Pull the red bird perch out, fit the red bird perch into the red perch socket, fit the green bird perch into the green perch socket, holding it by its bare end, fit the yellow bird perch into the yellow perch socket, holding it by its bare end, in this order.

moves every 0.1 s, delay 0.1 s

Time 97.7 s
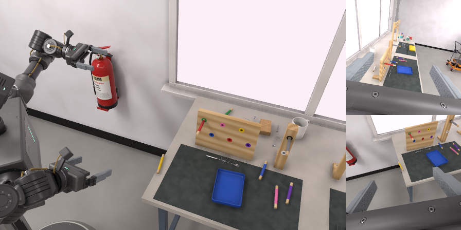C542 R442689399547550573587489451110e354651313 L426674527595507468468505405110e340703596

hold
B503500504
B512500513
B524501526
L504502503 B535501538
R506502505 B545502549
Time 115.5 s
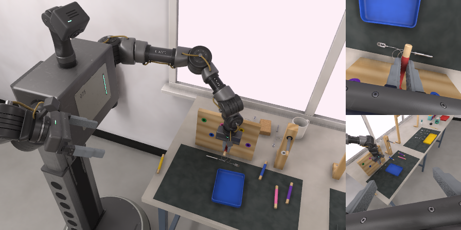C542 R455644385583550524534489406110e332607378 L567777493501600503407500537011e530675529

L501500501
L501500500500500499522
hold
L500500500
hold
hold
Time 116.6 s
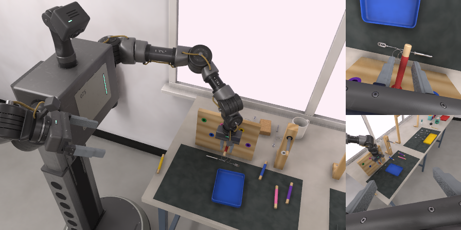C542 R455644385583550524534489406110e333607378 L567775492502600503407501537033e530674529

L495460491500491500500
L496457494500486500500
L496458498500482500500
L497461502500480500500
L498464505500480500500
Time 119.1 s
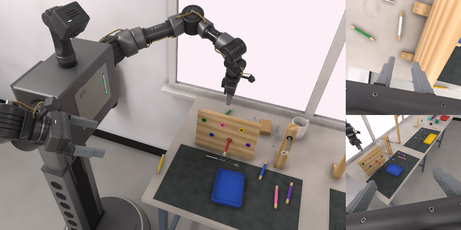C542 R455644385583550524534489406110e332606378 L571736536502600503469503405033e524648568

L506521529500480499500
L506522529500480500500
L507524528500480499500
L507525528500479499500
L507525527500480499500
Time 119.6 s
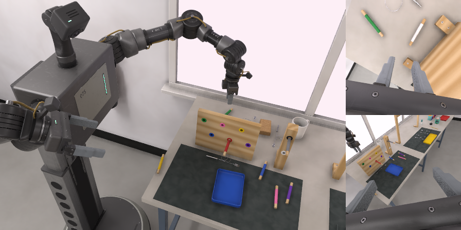C542 R455644385583550524534489406110e332606378 L574748550502600503504503400033e522657575

L506525527499480499500
L506525527499480499500
L506525528500480499500
L506525528500480499500
L506525527500480499500
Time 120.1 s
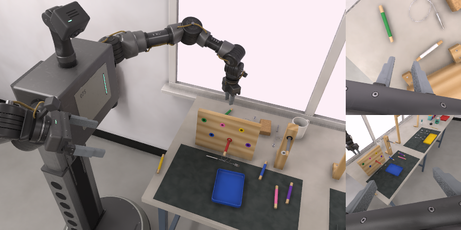C542 R455644385583550524534489406110e332606378 L577760564502600503539502408033e522666578

L507525527500480499500
L507525526500480499500
L506525526500480499500
L506523524500482499500
L504518520500486499500
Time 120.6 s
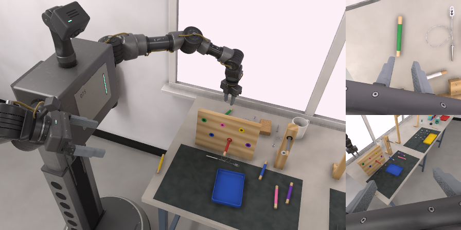C542 R455644385583550524534489406110e332606378 L581773577502600503568501426033e522677577

L503512514500490499500
L502506507
L501502502500498500500
hold
hold
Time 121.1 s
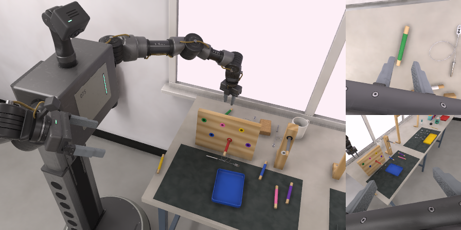C542 R455644385583550524534489406110e332606378 L582777582503600503576500436033e523683573

hold
L495508496
L490517490
L483529483
L480536478
L481539481500501500500
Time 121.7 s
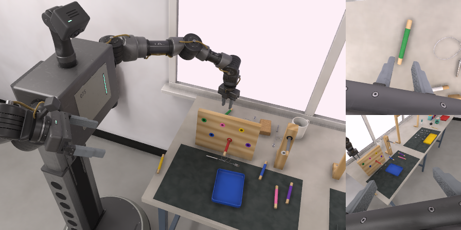C542 R455644385583550524534489406110e332606378 L578784578503600503576500436033e521685576

L488536488
L497528496
L502520502
L502511503
L501504502
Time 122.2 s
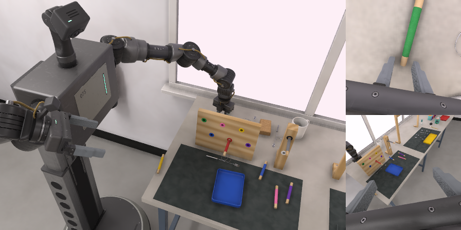C542 R455644385583550524534489406110e332606378 L573800574502600503576500435033e520695573

hold
L500499500500500500466
hold
hold
hold
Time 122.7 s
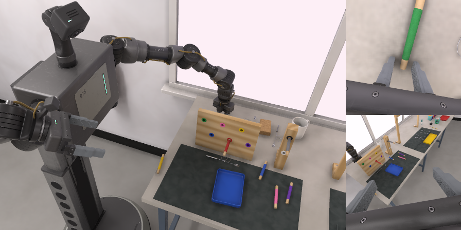C542 R455644385583550524534489406110e332606378 L574801574503600503576500435033e520696572

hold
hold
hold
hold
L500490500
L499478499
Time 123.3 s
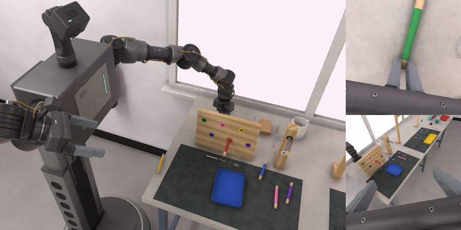C542 R455644385583550524534489406110e332606378 L574800574502600503576500435011e520696572

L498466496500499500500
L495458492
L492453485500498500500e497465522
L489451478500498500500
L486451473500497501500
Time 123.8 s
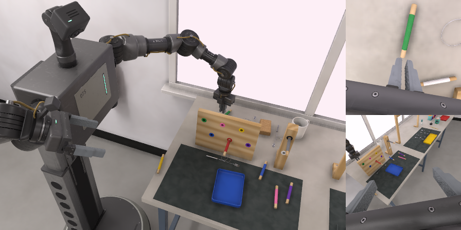C542 R455644385583550524534489406110e333606378 L572782570503600503577499436001e519684582

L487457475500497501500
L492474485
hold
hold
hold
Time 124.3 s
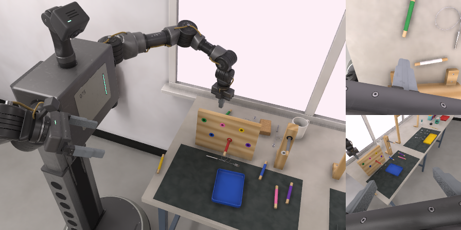C542 R455644385583550524534489406110e332606378 L567768562503600503579500439000e517674587

L501509502500500500534
L502518504
L503527507
L504532507500501500500
L504534508
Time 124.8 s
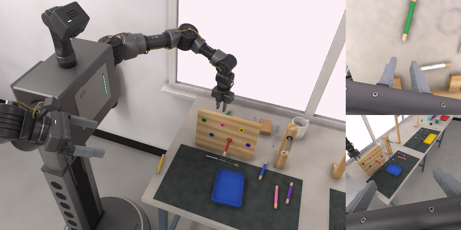C542 R455644385583550524534489406110e332606378 L568776564502600503579500439033e518678585

L504535508
L504534509499500500500
L504533508
L505530508500501500500
L505526507
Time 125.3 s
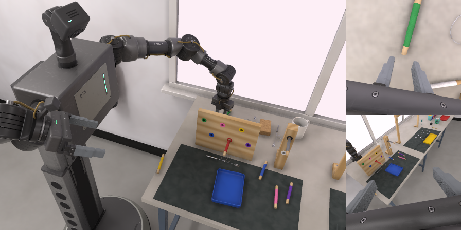C542 R455644385583550524534489406110e332606378 L571793568502600502578500438034e519688579

L505521507
L504516506
L503509503
hold
L500500500
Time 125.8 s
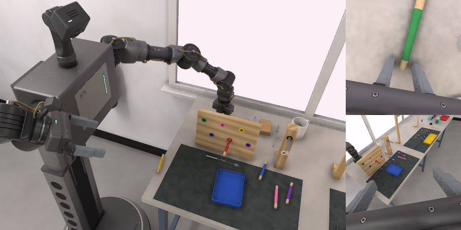C542 R455644385583550524534489406110e332606378 L573801571502600503578500437034e520696572

L500500500500500500466
hold
hold
hold
hold
hold
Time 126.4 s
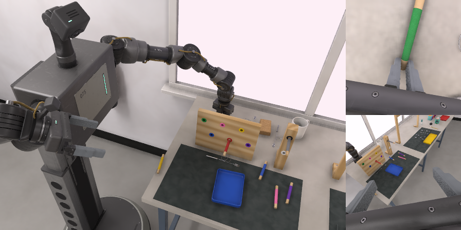C542 R455644385583550524534489406110e332606378 L573801570502600503578500437011e520696572

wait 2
L500489500
L499478499
L498465496500499500500
L495458491
L492452484500498500500e497465521
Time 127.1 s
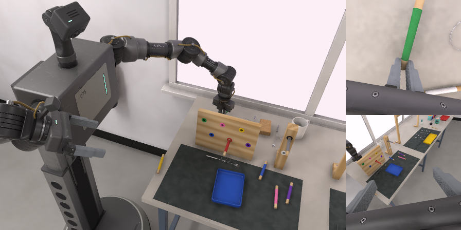C542 R455644385583550524534489406110e333606378 L572791569502600503578500438011e520691577

L489451478500498500500
L486450474500497501500
L485450472500497501500
L485450471500497501500e500471504
L485450470500497501500e502463500
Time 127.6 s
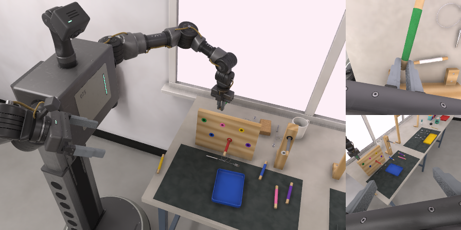C542 R455644385583550524534489406110e332607378 L566767558503600503581500441011e518675586

L485450469499497501500e502457495
L483451468500497501500e502455491
L482454465500496501500e502457487
L481456462500496501500e503459482
L479462459500496501500e503465480
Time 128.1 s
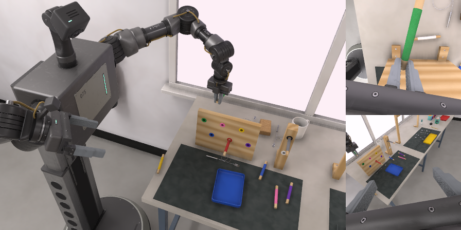C542 R455644385583550524534489406110e333606378 L558743542503600503584499446011e518655584

L478467455500497501500e504466474
L476474452500497501500e506473470
L475480449500497501500e507479469
L474487447500496501500e509487465
L474493446499496501500e508486461
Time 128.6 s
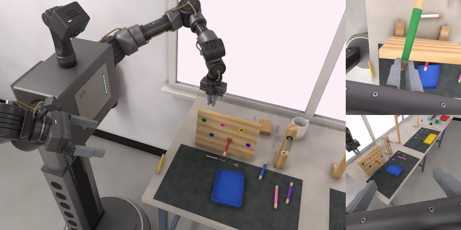C542 R455644385583550524534489406110e333606378 L546729519502600503587500451011e520640571

L474500446499497501500e508487456
L474506448500497500500e508493454
L474517451500496500500e510506454
L476528457500496500500e511517458
L481541469499496500500e512530467
